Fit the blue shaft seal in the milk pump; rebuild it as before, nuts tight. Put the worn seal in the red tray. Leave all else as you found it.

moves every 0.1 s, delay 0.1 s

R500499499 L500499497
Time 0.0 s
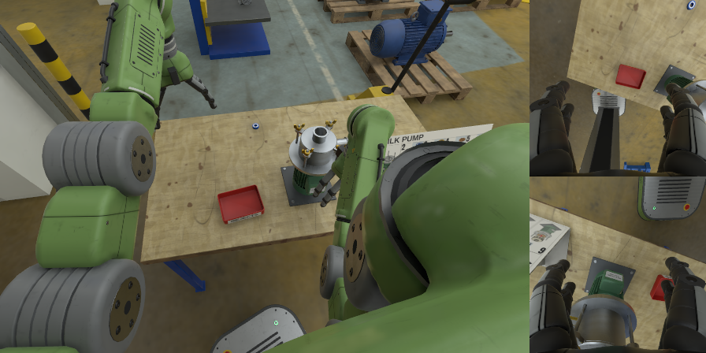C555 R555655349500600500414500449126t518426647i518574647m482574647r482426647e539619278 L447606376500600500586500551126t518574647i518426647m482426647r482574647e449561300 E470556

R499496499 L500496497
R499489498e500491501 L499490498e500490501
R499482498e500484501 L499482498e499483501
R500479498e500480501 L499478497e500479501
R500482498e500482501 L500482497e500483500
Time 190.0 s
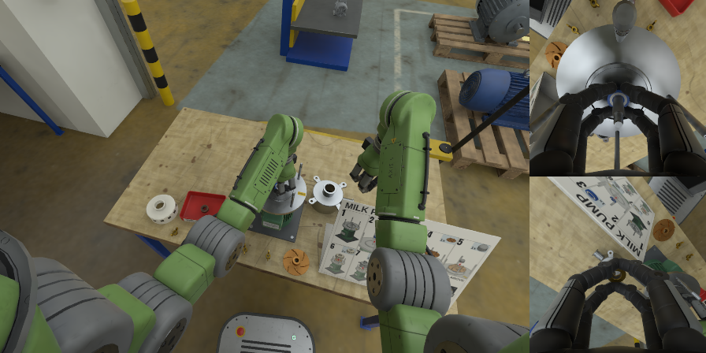C556 R568644346500600500412500452000t520498646i518506647m482500644r482493647e556605273 L511672360500600500451500587004t519511644i518491644m482491644r482511645e475621292 E506556

hold
hold
R500500499500499500500
Lt500501500i500502499m500501499r500497498
Lt500507502i500493502m500493502r500506501
R499499499500501500500 Lt500510502i500488502m500488502r500510502
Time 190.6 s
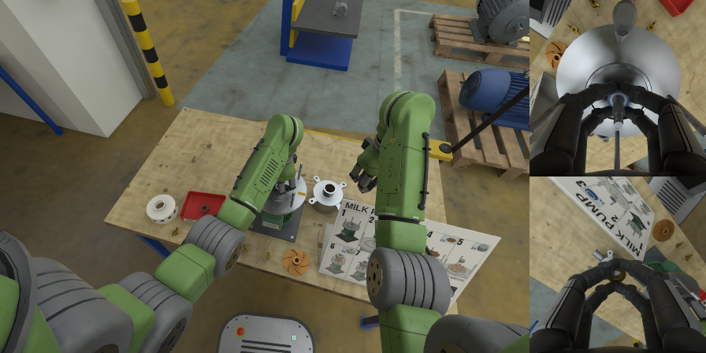C556 R568644346500600500413500451000t520498646i518506647m482500644r482493647e556605273 L511672360500600500451500587004t519511645i518491644m482491644r482511645e475621293 E506556

Lt499510502i500487502m500488502r500511502
L499497499t499508501i500490501
L499484499t499506501i500493501m500497501r500506501
R497499500 L499468499t500502500i500498500r500503500
R484500503 L499453499t500499500i500501500r500499500
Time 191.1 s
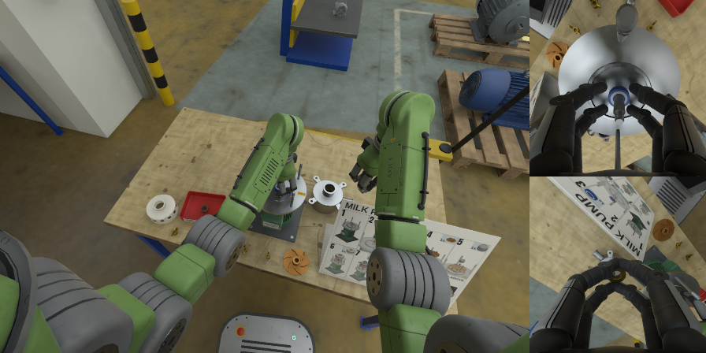C556 R568644346500600500412500452000t520498646i518506647m482500644r482493647e555605273 L511670360500600500451500587030t518523647i518477647m482478646r482522647e475620293 E506556

R469502506 L498446499t500498500i500502500r500499500
R455503510 L493451499t500498500i500502500
R445504513 L484463498
R439505514 L471479498
R438506515 L458490497
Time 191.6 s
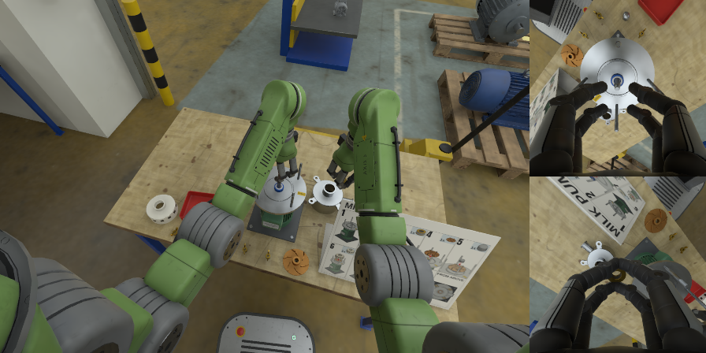C556 R550646350500600500412500452000t520498646i518506647m482500644r482493647e550607277 L508647360500600500451500587028t518522647i518478647m482478647r482522647e474609294 E506556

R438505515 L446497495
R439505514501499501500 L437498495
R445505512 L433499494
R455507510 L434499494
R470512506 L439499494
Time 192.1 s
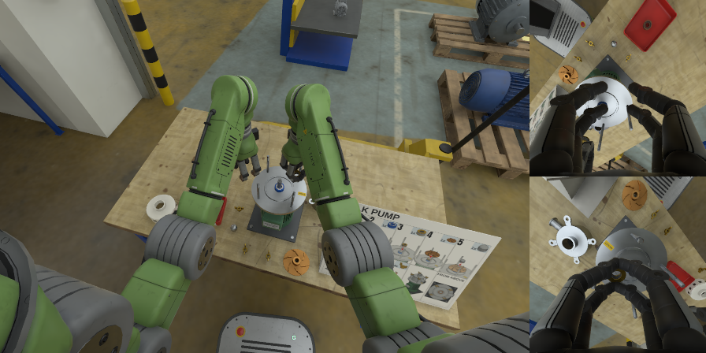C556 R520649358501600499413500451000t520498646i518506647m482500644r482493647e539608286 L481644357501600500451500587027t518522647i518478647m482478647r482522647e462608287 E506556

R485517503 L445499495
R495513501 L455499496
R500505499 L467499497
Re501503500 L482500497e495491497
L494499498
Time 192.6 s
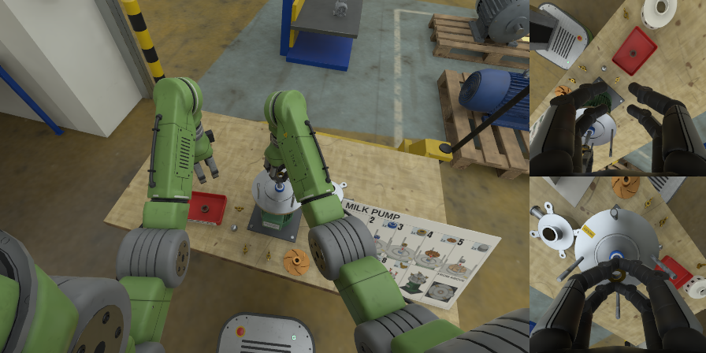C556 R511655360500600500413500451000t520498646i518506647m482500644r482493647e535612289 L455644355501600500451501587027t518522647i518478647m482478647r482522647e453607282 E506556

hold
hold
hold
L500500499
R501499499
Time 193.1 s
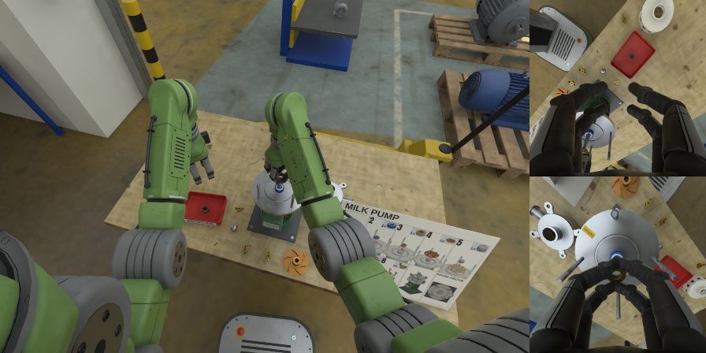C556 R511656360500600500413500451000t520498646i518506647m482500644r482493647e535613289 L453645355500600500451500587027t518522647i518478647m482478647r482522647e453605281 E506556

R502499499
hold
hold
hold
R500500499
R500503499
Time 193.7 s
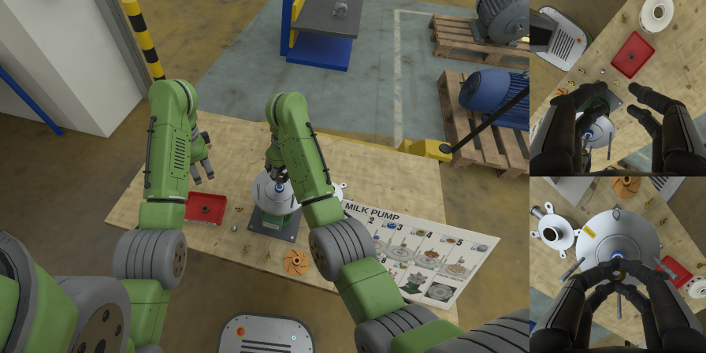C556 R511656360500600500413500451000t520498646i518506647m482500644r482493647e535613289 L453645355500600500451500587027t518522647i518478647m482478647r482522647e453605281 E506556

R499504499
R499505500
R498504500
R499505500
R500505499
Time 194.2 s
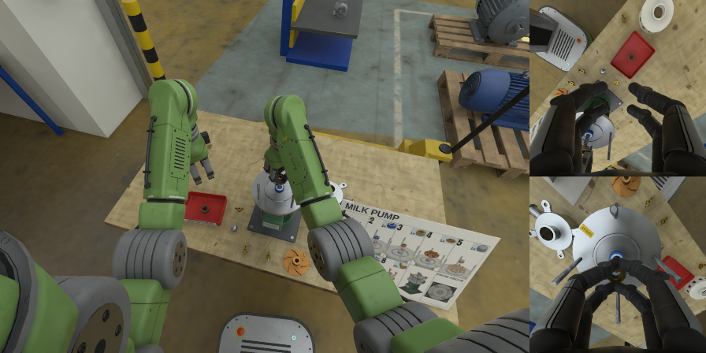C556 R510658360500600500413500451000t520498646i518506647m482500644r482493647e535614289 L453645355500600500451500587027t518522647i518478647m482478647r482522647e453605281 E506556

R501505499
R501505499
R500506499
R500505499
R500505499
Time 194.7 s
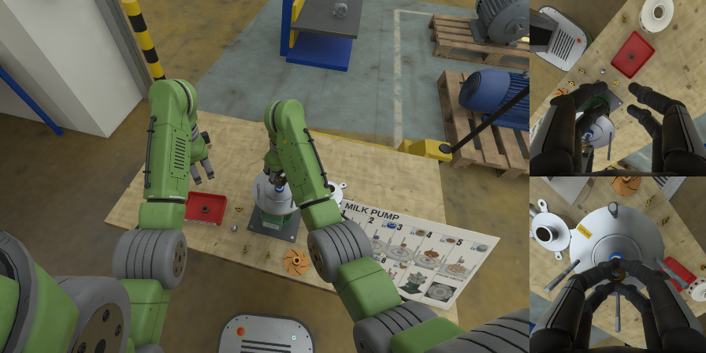C556 R510662361500600500413500451000t520498646i518506647m482500644r482493647e535616289 L453645355500600500451500587027t518522647i518478647m482478647r482522647e452606282 E506556

R501506499
R501508500t499502499i500492497m500498499r500506497
R501508500
R500508501t499502499i500491496m500497499r500509496
R500500501m500496499r500510496
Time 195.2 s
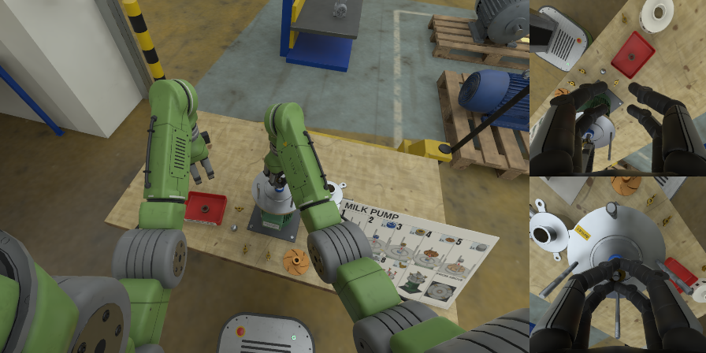C555 R510663361500600500413500451000t520499645i518506647m482500644r482490648e535617290 L453645356500600500451500587027t518522647i518478647m482478647r482522647e452606283 E506556

Rt498503499i500489495m500495499r500512495
Rm500495498
Rt498503499i500490496m500495498r500511495
Rt498502499
Rm500496499r500510496
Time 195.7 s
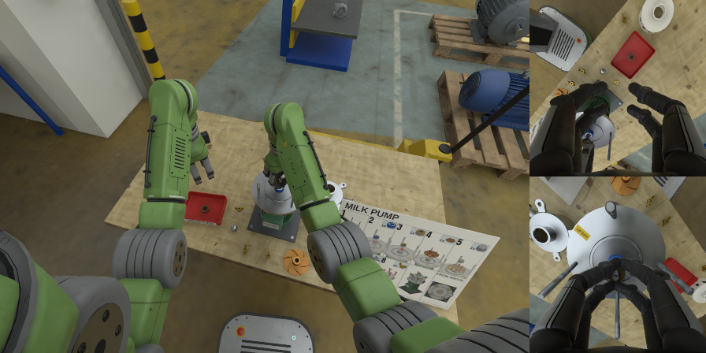C555 R510663361500600500413500451000t520498646i518508648m482501645r482490648e535617289 L453645356500600500451500587027t518522647i518478647m482478647r482522647e453606282 E506556

R501497501
R501492501
R501491501
R500494500i500489495
hold
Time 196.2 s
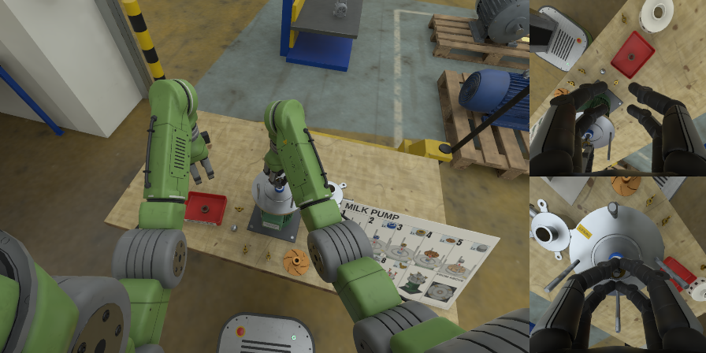C556 R511661361500600500413500451000t520497646i518508648m482502646r482490648e535616289 L453645355500600500451500587027t518522647i518478647m482478647r482522647e452605282 E506556

Rt499504498
Ri500489495m500495497
Rm500494497
Rt499505498i500488495r500511495
Rt499506497i500488494m500493497
Rr500511495
Rt499502499i500493497m500498499r500506497
Rt499502499i500493497
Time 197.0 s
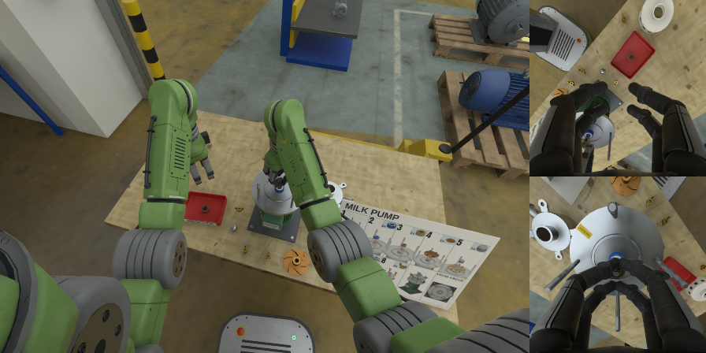C556 R510661361500600500413500451000t519497646i518508648m482502646r482491648e535615289 L453645355500600500451500587027t518522647i518478647m482478647r482522647e452605282 E506556

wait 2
Rm500496498
Rt499502498
R501501498501500501500
R502503497503500503500
R503504496504500504500i500494497
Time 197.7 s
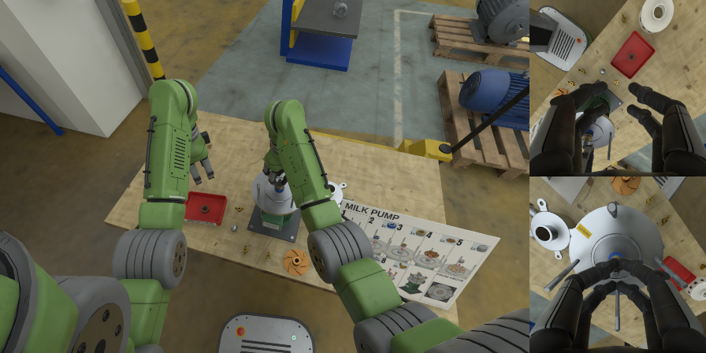C556 R510661360499600501413500451000t519495646i518507648m482504646r482491647e535616289 L453645355500600500451500587027t518522647i518478647m482478647r482522647e453605282 E506556

R503504495504500504500t500502499m500497498
R502505496503500503500
R502506497
R501505499r500505498
R500505499
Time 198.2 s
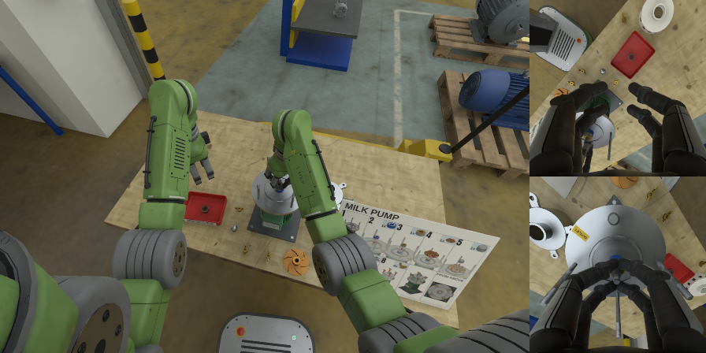C556 R511664359494600506413498451000t519495646i518507647m482504646r482492647e537621284 L453645355500600500451500587027t518522647i518478647m482478647r482522647e452606282 E506556

Rt499502499i500495497
Rr500504498
hold
Rt500501499m500497499
hold
Ri500495498
Rt500499499i500498498m500499499r500502498
R501500499501499500500t500490501i500508500m500509501r500493500
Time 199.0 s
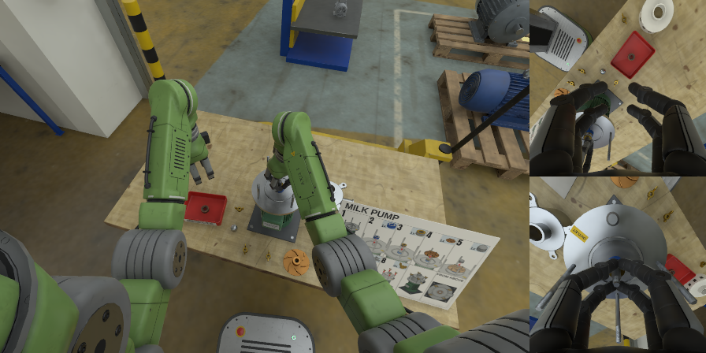C556 R511665359494600506413498451000t519494645i518507647m482504646r482492647e537621284 L453645355500600500451500587027t518522647i518478647m482478647r482522647e453605281 E506556

Rt500480501i500519500m500520501r500484500
R501499499500500500500t500479501i500521501m500522501r500481501
Rt500487500i500515500r500486500
Ri500506500r500494500
R500491498t500500501m500502500
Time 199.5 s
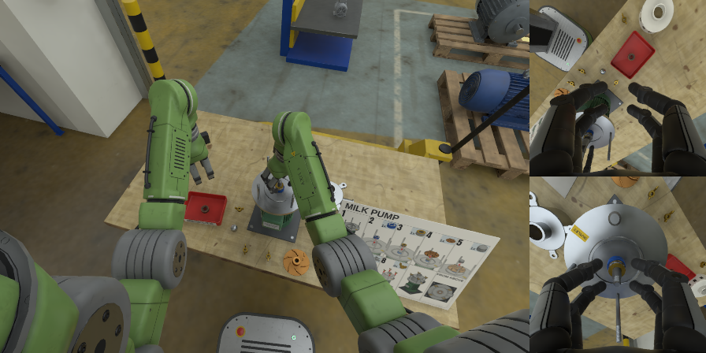C556 R511665359494600506413498451039t519472646i518527647m482526647r482474647e538621284 L453645355500600500451500587027t518522647i518478647m482478647r482522647e453605281 E506556

R500476498
R501463497500501500500
R503456493500503500500i500499500
R507459482499506499500t500501500
R513470467497511499500m500499500r500501500
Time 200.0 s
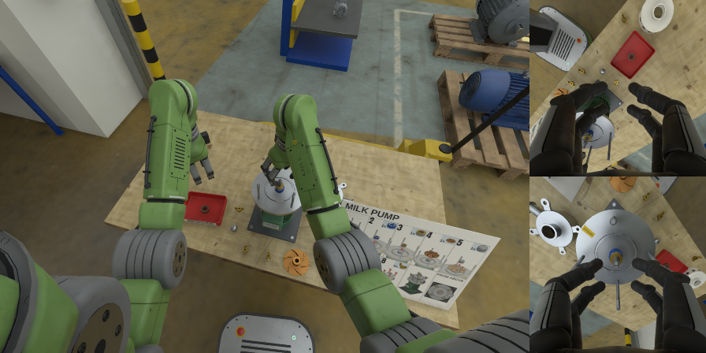C556 R512650357494600507412498453039t519473647i518527647m482527647r482473647e537616284 L453645355500600500451500587027t518522647i518478647m482478647r482522647e453605281 E506556

R518485453496517499500i500499500
R522498444495520498500
R523513443495520497500
R522527447496519497500
R518541456496516498500
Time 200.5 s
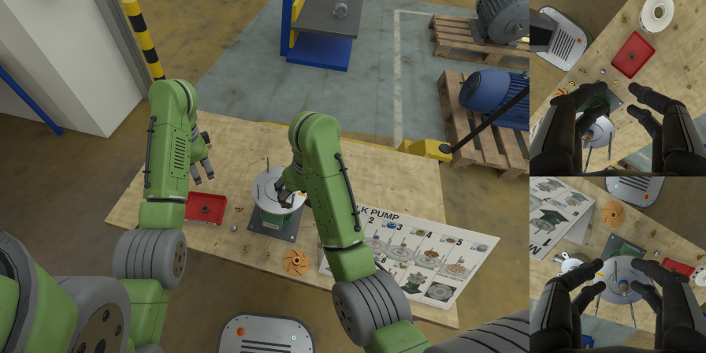C555 R522648333498600503402499483037t519473647i518526647m482526647r482474647e543614266 L453645355500600500451500587027t518522647i518478647m482478647r482522647e452605282 E506556

R513553468497512499500e511521464
R508561480498508499500e509515470
R504564487500505500500
R503565490500503500500
R502564494
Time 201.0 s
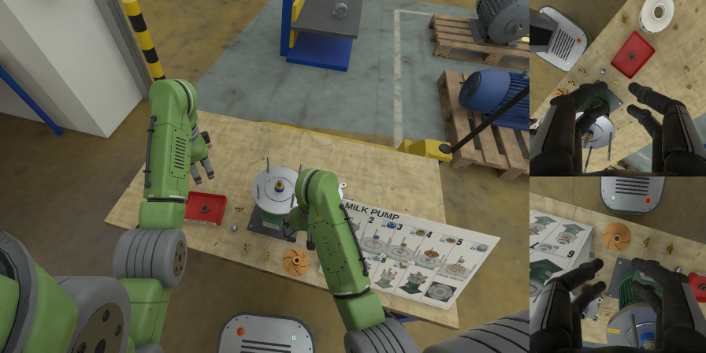C556 R527677320500600500400500499037t519473647i518526647m482526647r482474647e549626248 L453645356500600500451500587027t518522647i518478647m482478647r482522647e452605282 E506556

R502562495500501500500
R501557497501501500500
R501548498
R500538498
R500525499
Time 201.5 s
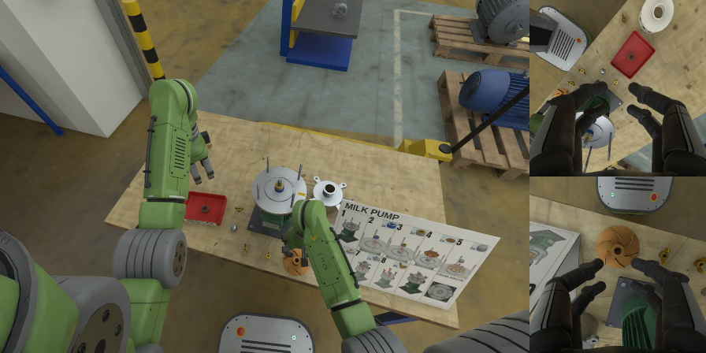C556 R528706319501600499400501501037t519473647i518526647m482526647r482474647e550636245 L453645355500600500451500587027t518522647i518478647m482478647r482522647e452605282 E506556

R500511499
hold
hold
hold
hold
R500507499
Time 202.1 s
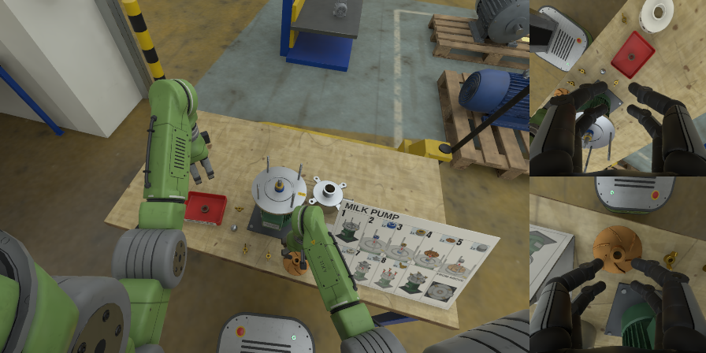C555 R528710319500600500400500501037t519473647i518526647m482526647r482474647e550638245 L453645355500600500451500587027t518522647i518478647m482478647r482522647e452605282 E506556

R500514498
R500518498
R500518499
R500515499
R500511499
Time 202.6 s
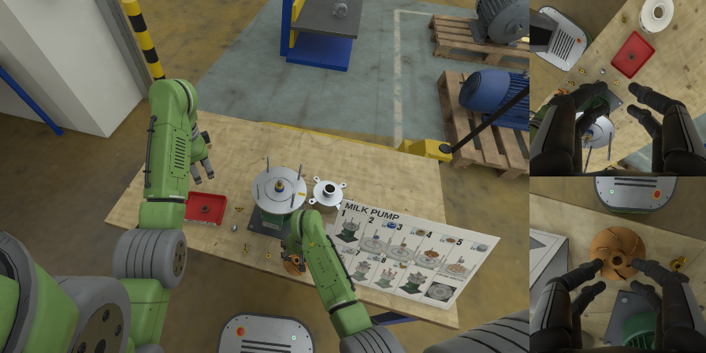C556 R528718318500600500400501501037t519473647i518526647m482526647r482474647e549639246 L453645355500600500451500587027t518522647i518478647m482478647r482522647e452605282 E506556

R501506499
hold
hold
hold
Rt500504500i500497500m500497500r500502501 Lm500501500r500499500
Rt500509500i500491500m500492500r500507501 Lt500495499i500507498m500508498r500493498
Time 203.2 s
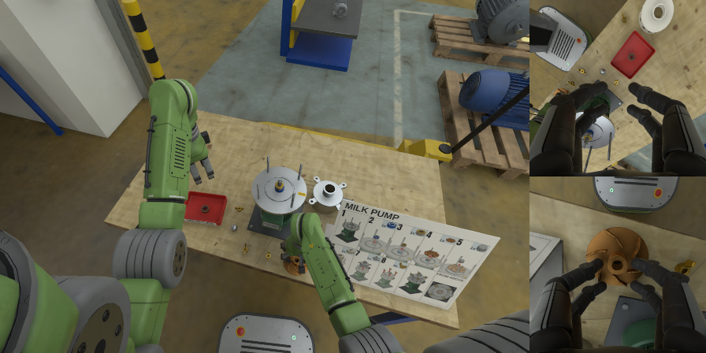C555 R528721318500600500400500501037t519473647i518526647m482526647r482475646e550639246 L453645356500600500451500587027t518522647i518478647m482478647r482522647e453605282 E506556

Rt500504500i500497500m500497500r500502500 Lt500498500i500502500m500502500r500498500
Rt500509497i500485496m500487496r500513496 Lt500494498i500508497m500509497r500492497
Rt499516493i500474490m500477491r500523490 Lt500501501i500498501m500498501r500502501
Rt499521491i500468486m500472487r500528487
R500498499m500476489r500519491 L501502498500501500500t500503501
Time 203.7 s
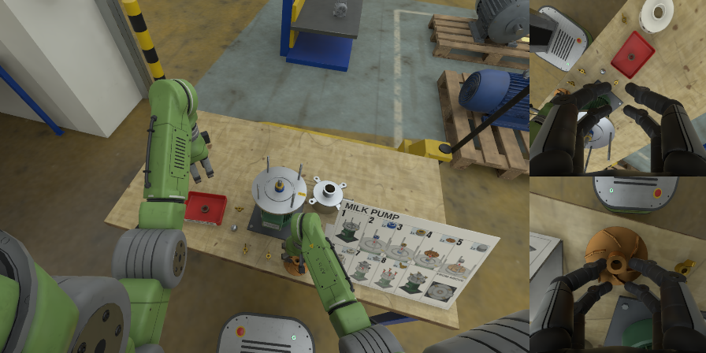C555 R528721318500600500400500501027t519479647i518522646m482516645r482489643e550639246 L453645356500600500451500587017t518517646i518484645m482485645r482516645e453605282 E506556

R500484500r500507497 L505515495500504500500
R500466500t499520492i500475489m500482491r500499501 L510532492500508500500
R500450501501500500500t499522491i500473488m500480490r500501500 L514548489500511500500
R499440501502499501500t499523491i500472487m500479489r500503499 L516557487501514500500
R499433502503499501500 L517562485501515500500
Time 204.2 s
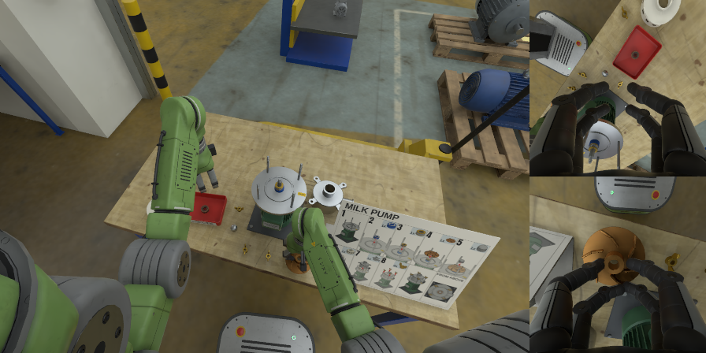C556 R528709318500600501400500501027t519477647i518519646m482514644r482502637e550637244 L456657353500600499460501592024t518520647i518480647m482481647r482520647e453613278 E506556

R499432503504499501500 L518564485501516500500
R498432505505499501500 L519565485501516500500
R497433506506498502500 L519564486501516499500
R496433507508497502500 L517560487501514499500
R496433509509496502500 L514555488501512500500
